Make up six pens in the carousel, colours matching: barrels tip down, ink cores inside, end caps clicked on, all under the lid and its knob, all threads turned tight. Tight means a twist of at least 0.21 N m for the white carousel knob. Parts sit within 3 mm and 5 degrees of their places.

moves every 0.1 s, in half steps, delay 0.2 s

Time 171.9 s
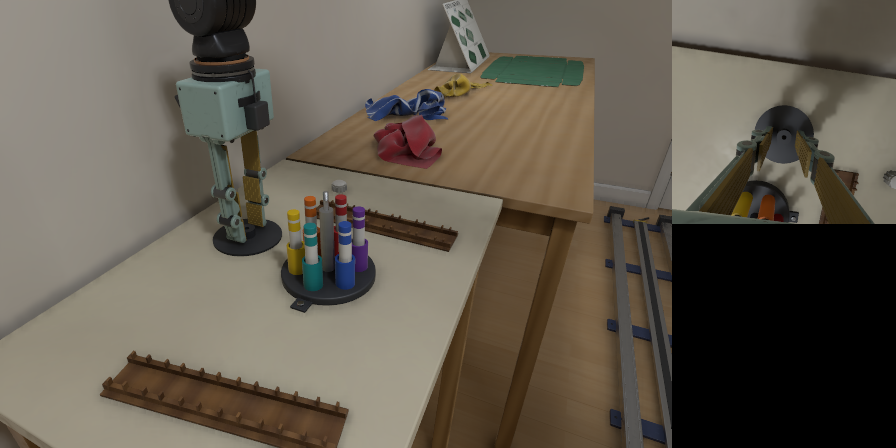C531 R460593410500600500545500589046e533428365

R500500500500500500469
hold
R500500500
hold
hold
hold
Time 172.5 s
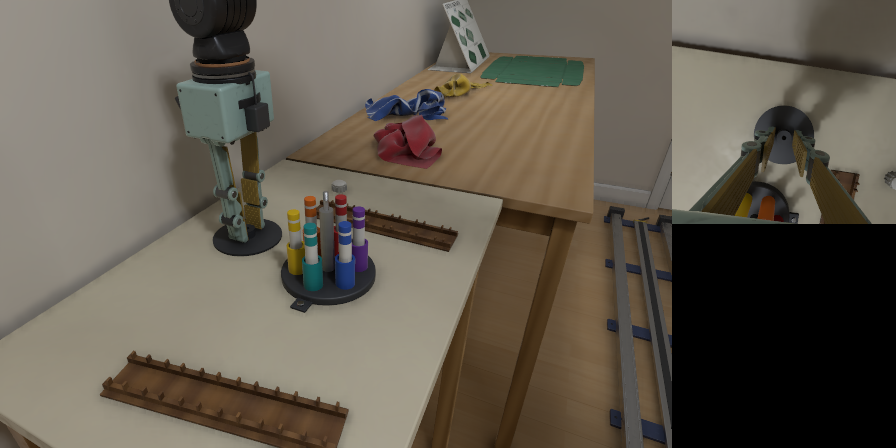C531 R460593410500600500545500589026e533428365

hold
hold
R500472500
R502442499
R506410495
R511402490
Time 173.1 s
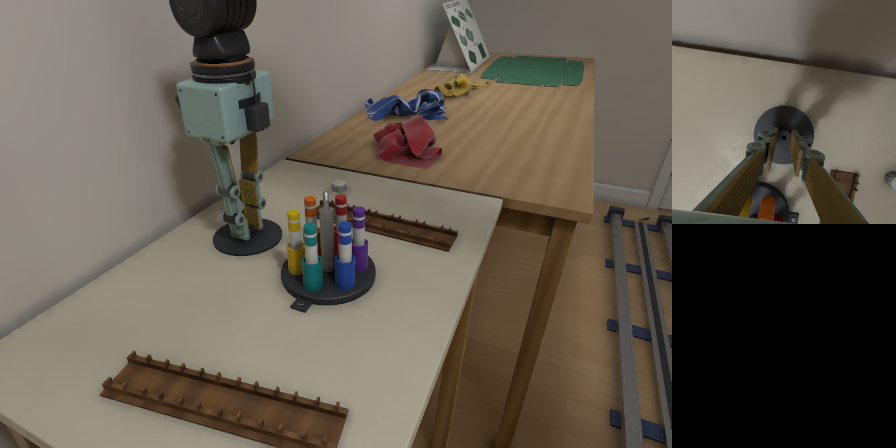C531 R460590410500600500545500589025e535424364

R521398483
R530400476
R544410467
R555420459
R566436449
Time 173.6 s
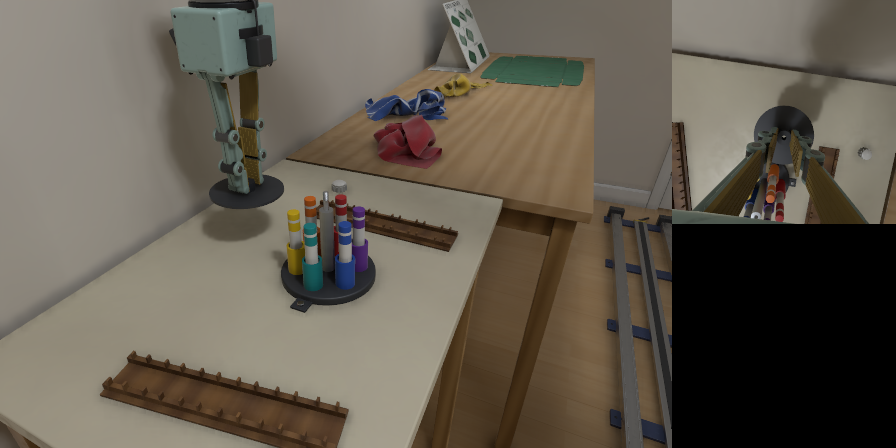C531 R465565406499600501545499590025e547404356

R574450443
R580466437
R582476436
R577492439
R567510446
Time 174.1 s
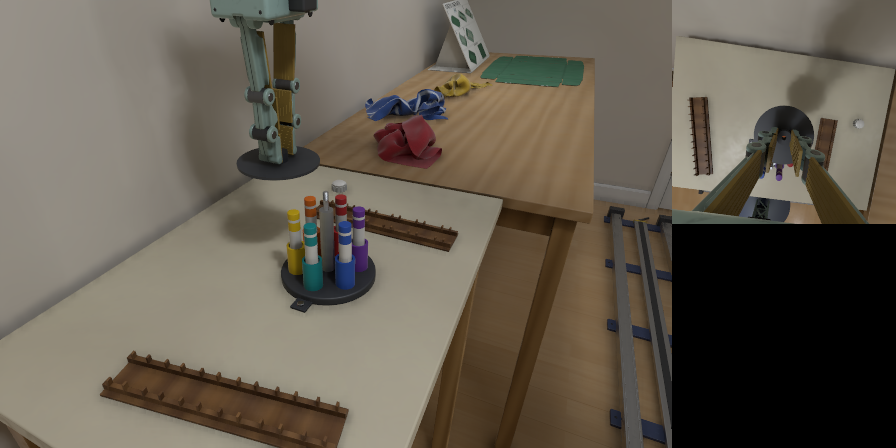C531 R484551392498600502545499589025e561385345

R548526462
R526534480
R510526493
hold
hold
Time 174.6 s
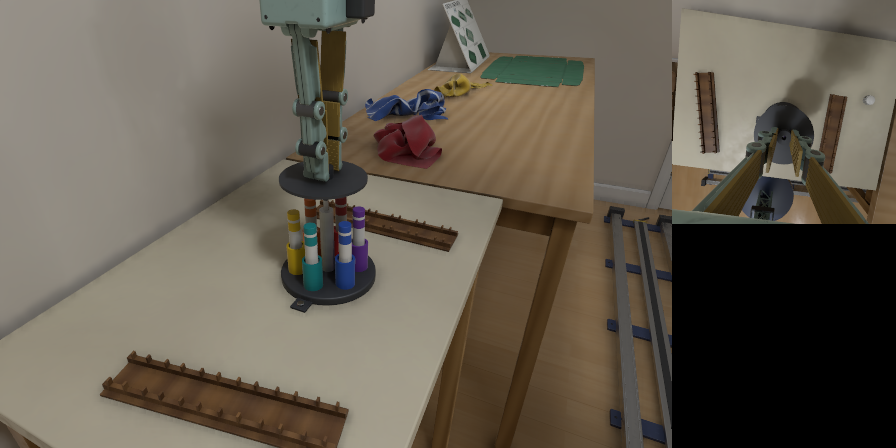C531 R496555382500600501545499589025e564383343

hold
hold
R499504498
R497510499
R498512501
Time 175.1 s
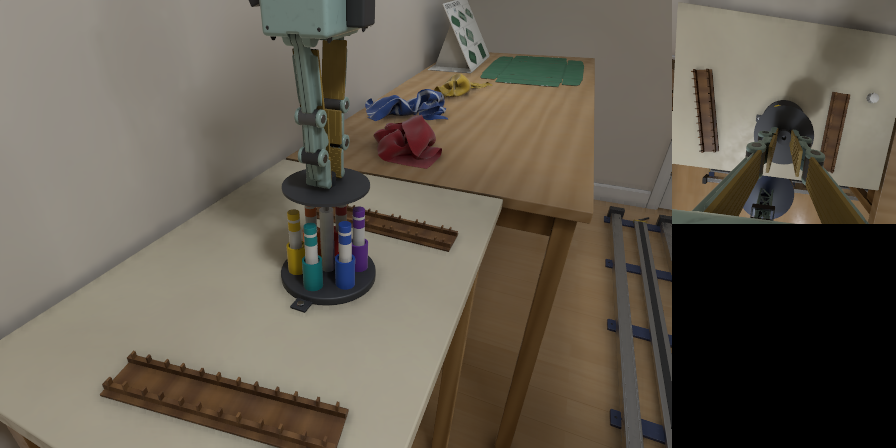C531 R496556382500600500545500589025e564383343

R500512500
R502512499
R500512500
R500512500
R500512500
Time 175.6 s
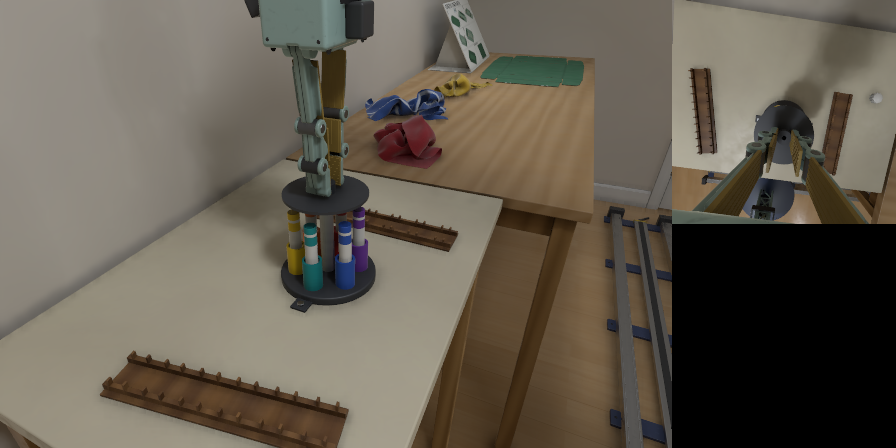C531 R496559382500600500545500589025e562385344

R500512500
R500510500
R500510500
R500510500
R500510500
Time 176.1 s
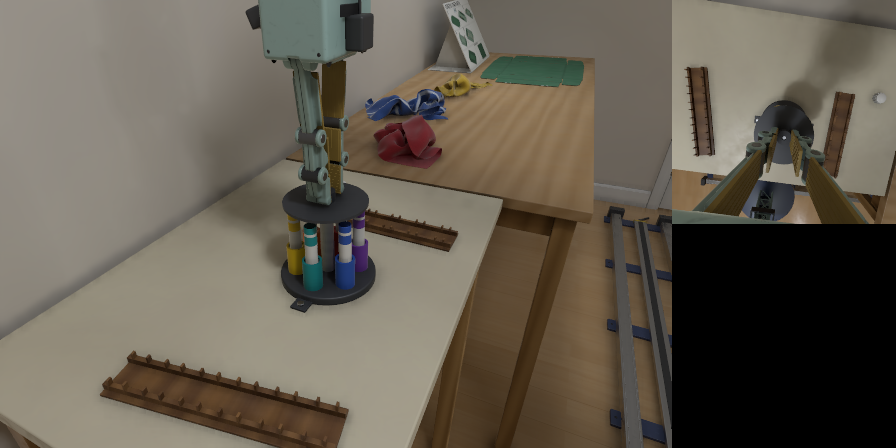C531 R496562382500600500545500589025e560386345

R500512500
R500512500
R500512500
hold
R500500500
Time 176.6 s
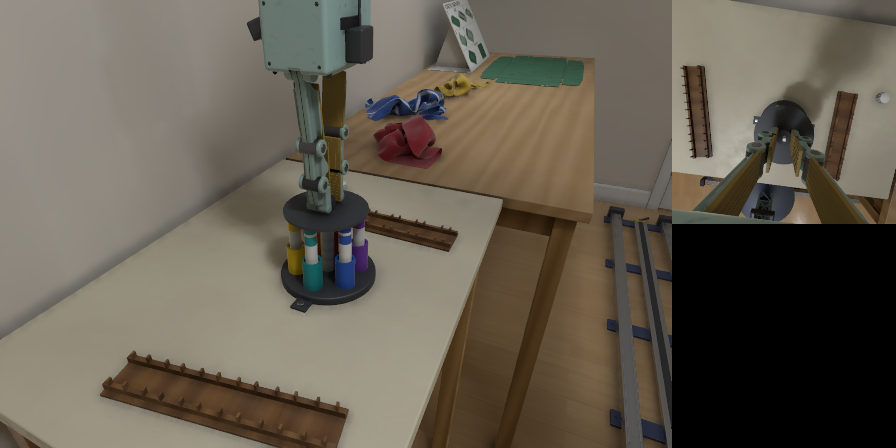C531 R496565382500600500545500589025e559387345

hold
hold
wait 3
R500500500500500500515
hold
hold
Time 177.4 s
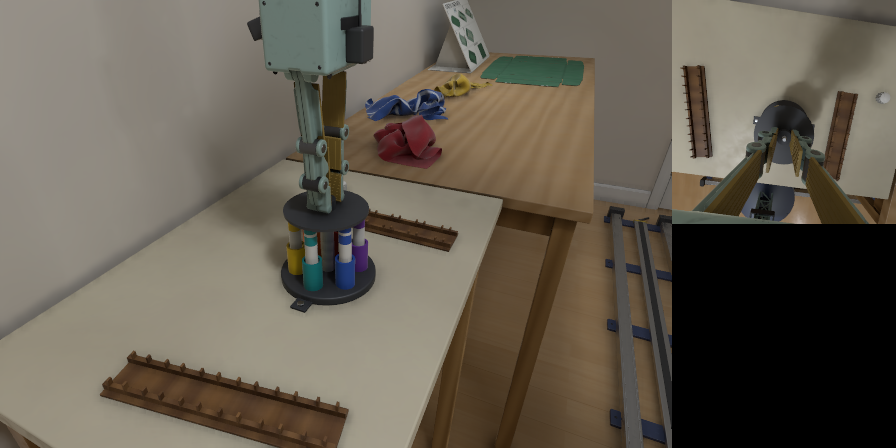C531 R496565382500600500545500589025e559387345

hold
hold
hold
R501476502
R501454506
R502442521500494500500
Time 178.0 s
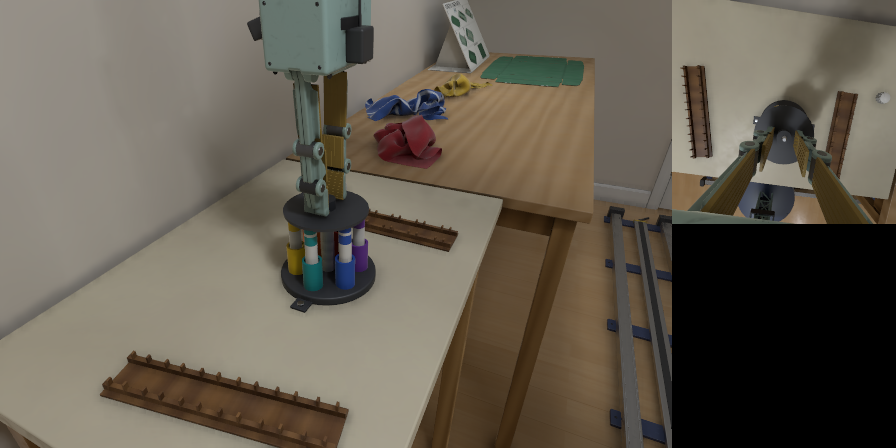C531 R496565382500600500545500589040e560387345

R502454539500486500500
R503478568498474501500
R505496589500464500508
R506520605499454498500
R507532608499448498500
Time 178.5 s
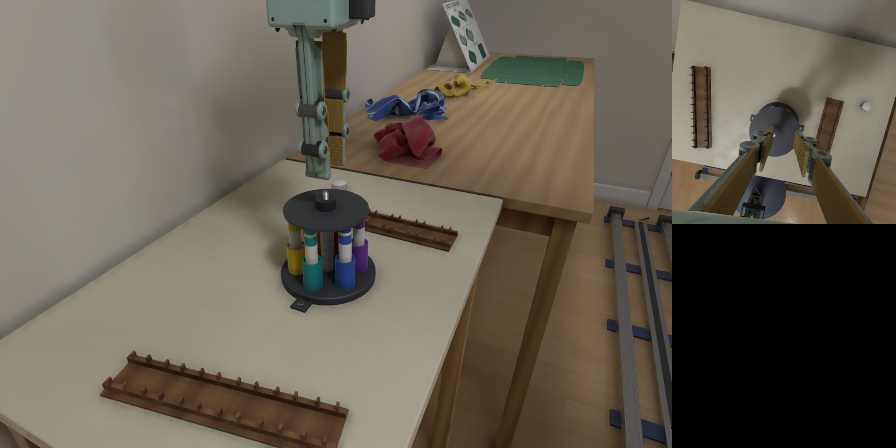C531 R497554392499600500532500595040e565385350

R508542610502442499500
R507548608503440501500
R507550604504440503500
R506552606504442503500
R508552606505444502500
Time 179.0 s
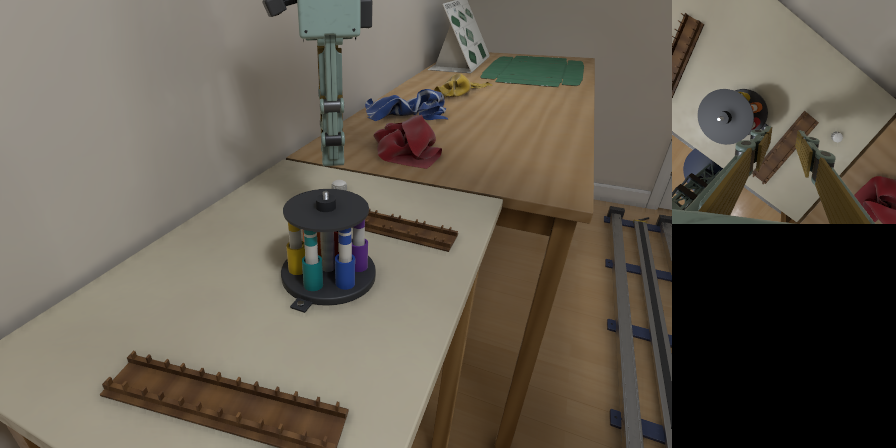C531 R498563420501600498483502599048e563398369

R506554605505444502500
R506556602505450502500
R506558597504456503500
R505554576504472503500
R505546554505488502500
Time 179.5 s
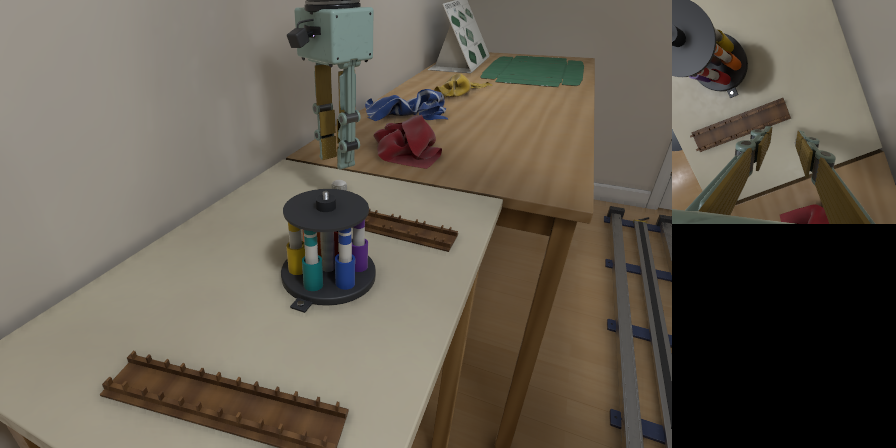C531 R500576447501600498439502579048e561415387

R500526527
hold
hold
R500500500503500501500
hold
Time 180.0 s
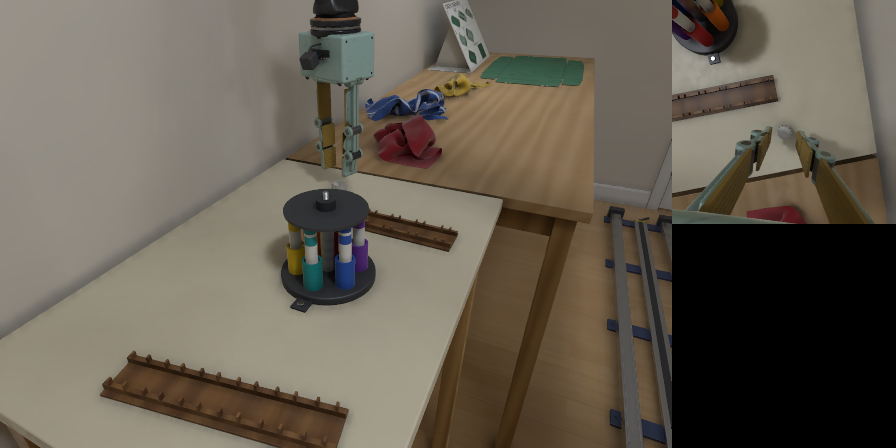C531 R501584456500600499432501573048e560421392

hold
R500510500
R501520502
R501532502
R501532502
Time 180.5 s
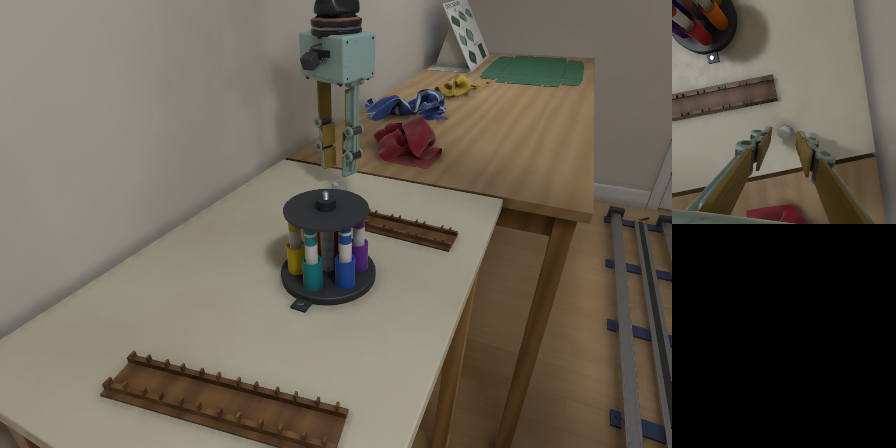C531 R501585456500600500431500573048e560422392

R500532500
R500526500
R500516500
R500510500
hold
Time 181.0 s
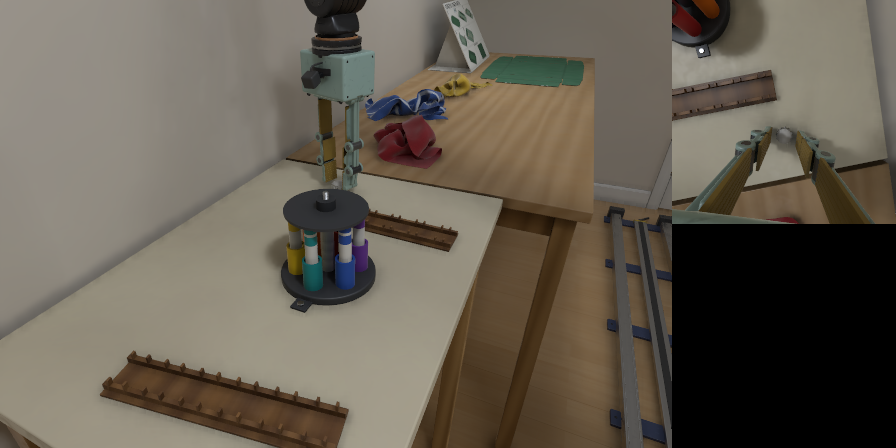C531 R501593457500600500431500573048e558427394

hold
R500500500500500500469
hold
hold
hold
hold
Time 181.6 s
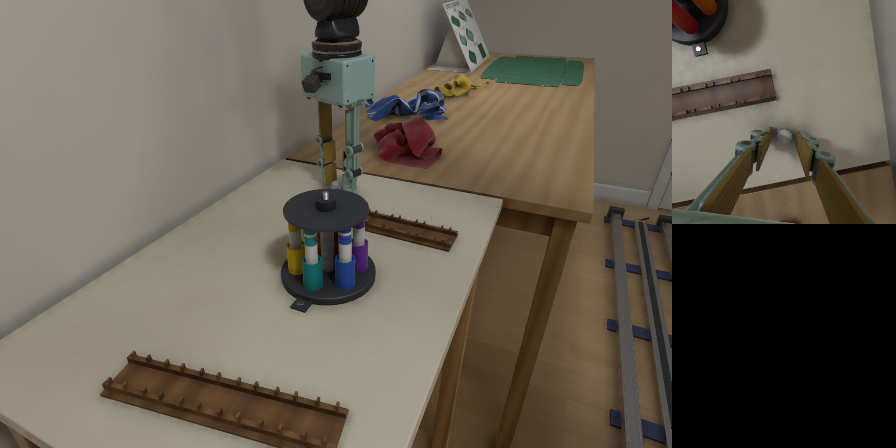C531 R501594457500600500431500573045e558427394

hold
hold
hold
R501476493
R500452482500496500500
R498434461502482499500
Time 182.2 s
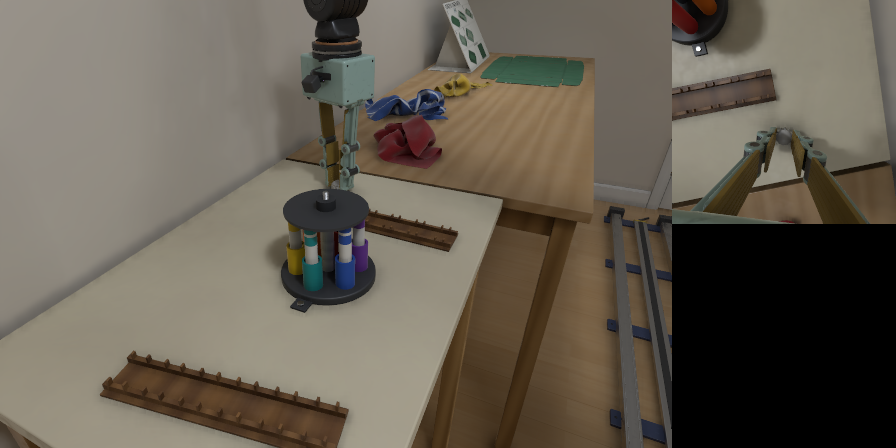C531 R501593456500600500431500573030e559426394

R495438442499466498500
R495442422499450498500
R494442411498440496500
R493448405498434496500
R493452405496434497500
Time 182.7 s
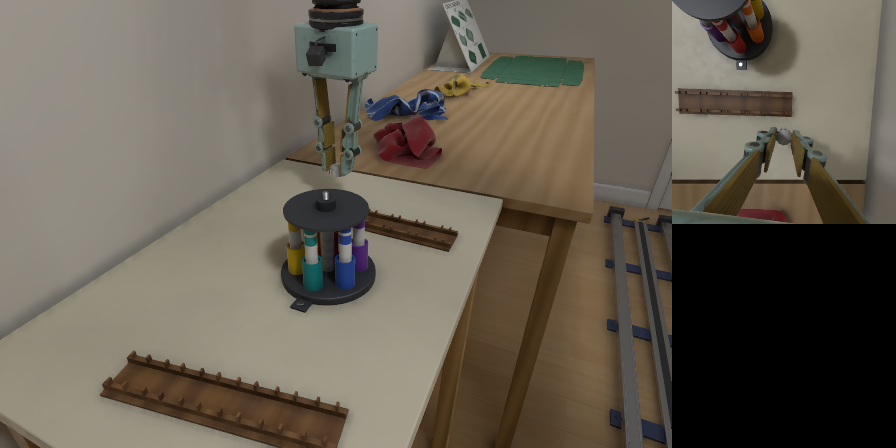C531 R500577440499600502411498546030e561409380

R494458407496432497500
R494458407496432497500
R494462407496432497500
R494460404496432496500
R494460403495432498500
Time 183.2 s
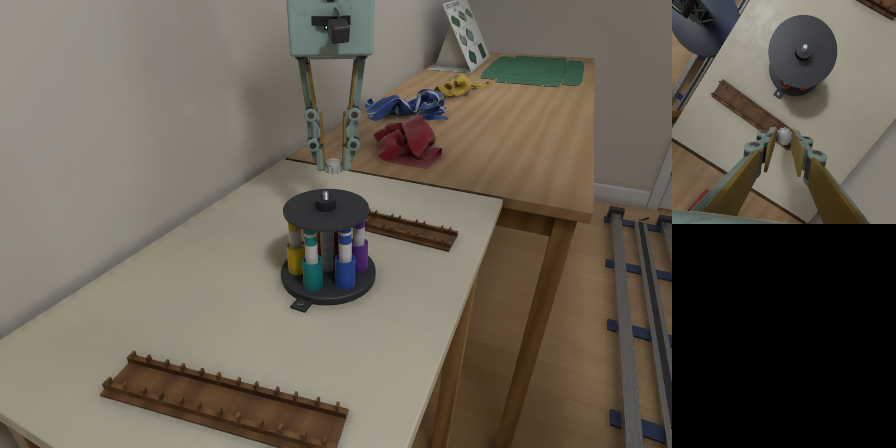C531 R498565416499600503401500487030e562395364

R492462399495434498500
R494464400496440497500
R494470403496450497500
R495482420496468497500
R496494439495486498500
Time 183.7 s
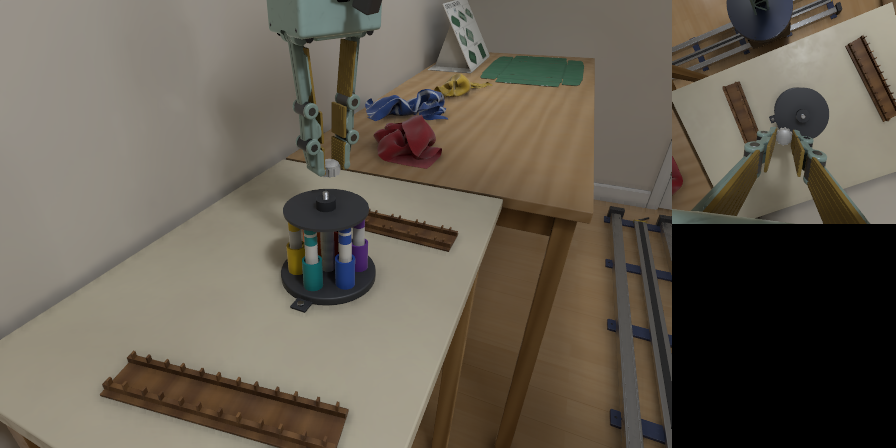C531 R497556391500600502423501436030e564384347

R497500468
R498500487
hold
hold
hold
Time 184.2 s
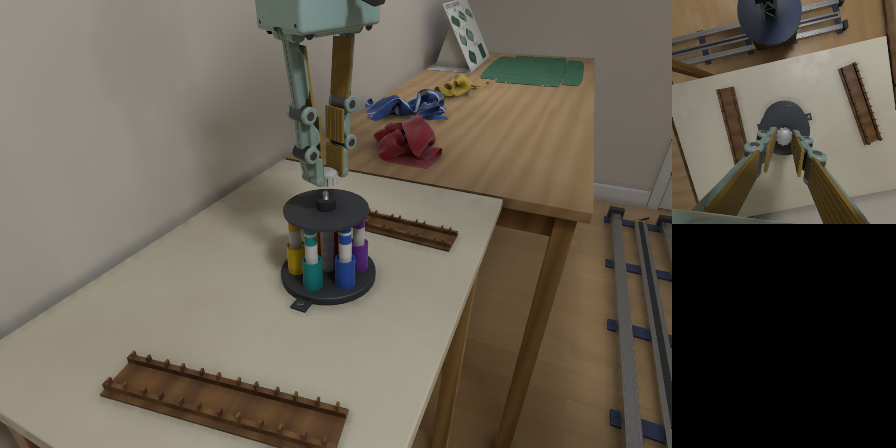C531 R496555382500600500427501432030e564382343

R498504501
R498510501
R498512501
R498512501
R500510500
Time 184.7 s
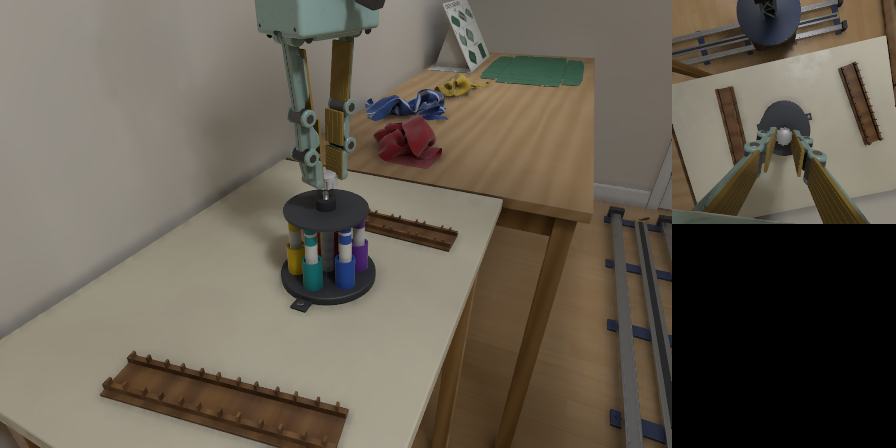C531 R496557382500600500427500432030e563383343

R500512500
R502512499
R500512500
R500512500
R500510500
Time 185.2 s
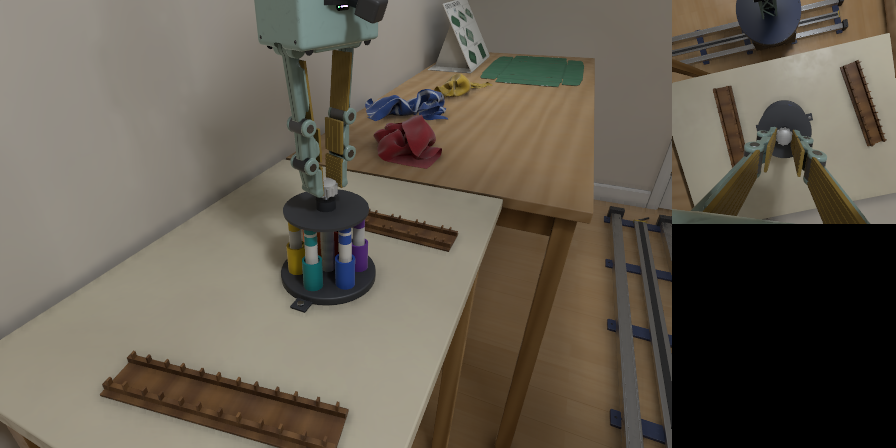C531 R496559382500600500427500432030e562385344

R500500500
hold
hold
hold
hold
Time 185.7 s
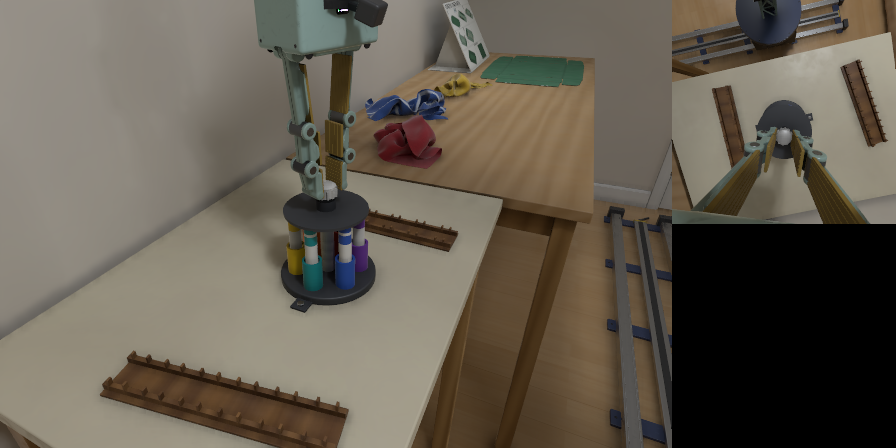C531 R496560382500600500427500432029e562385344

hold
R500500500500532500500
R500500500500566500500
R500500500500584500500
R500500500500584500500
R500500500500584500500
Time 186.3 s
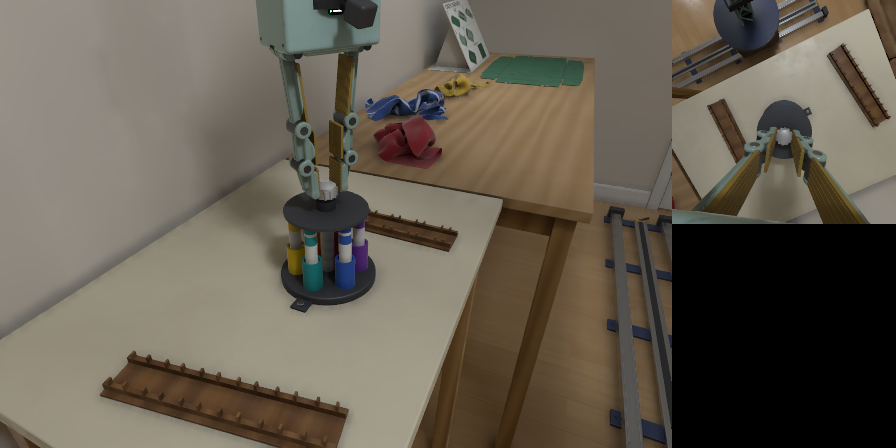C531 R496560383500600500407500464029e562385344

R500500500500586500500
R500500500500586500500
R499500498500586500500
R499500498500586500500
R499500498500586500500
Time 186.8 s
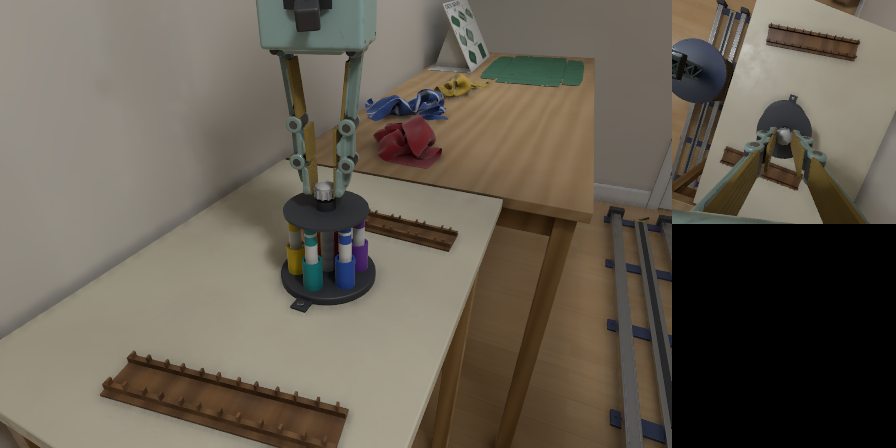C531 R496560383500600500408500540029e562385344

R499500498500584500500
R499500498500586500500
R499500498500586500500
R499500498500584500500
R497500499500582500500
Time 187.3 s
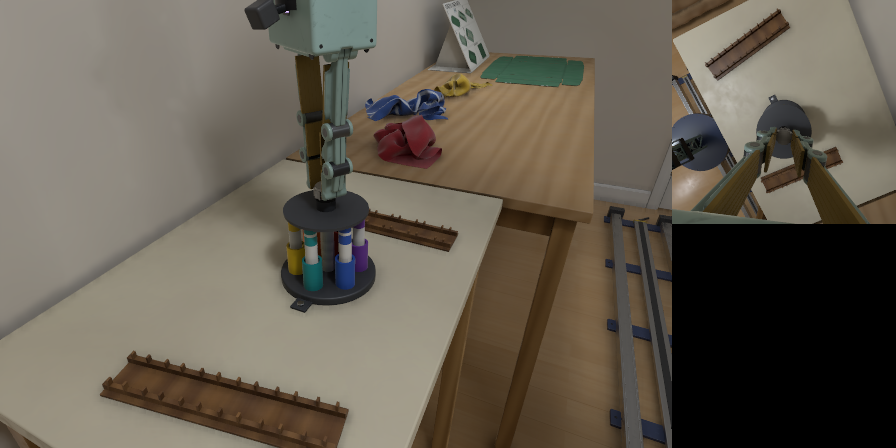C531 R496560382501600500463500593029e562385344

R497500499501582502500
R497500499501584502500
R497500499501584502500
R497500499500582500500
R497500499500582500500
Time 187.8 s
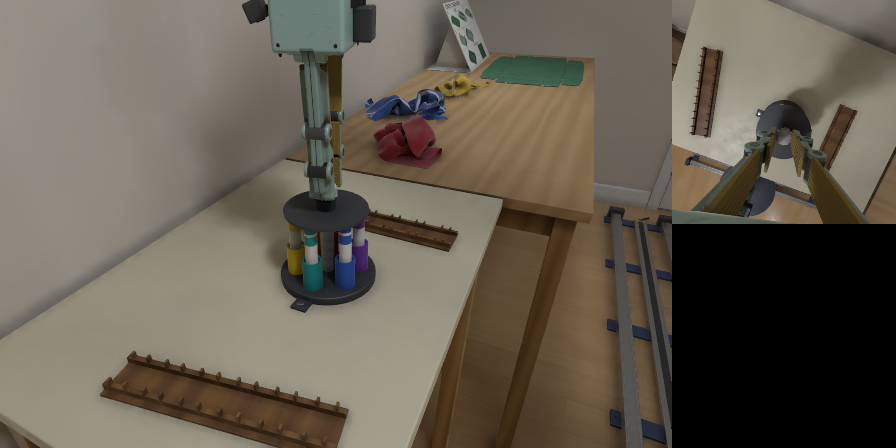C531 R496560382500600500538500593030e562385344

R498500501500582500500
R498500501500582500500
R498500501500582500500
R498500501501584502500
R498500501501584502500
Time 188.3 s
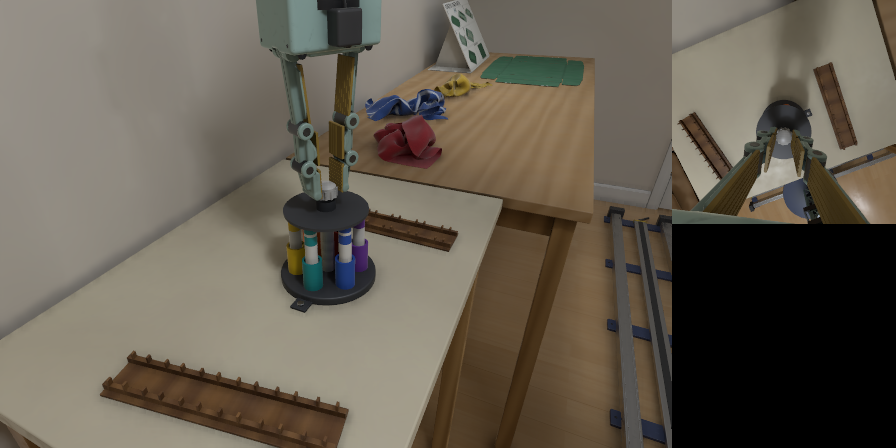C531 R496560382500600500591500542029e562385344

R498500501500582500500
R498500501500582500500
R498500501500582500500
R498500501500582500500
R499500503500582500500
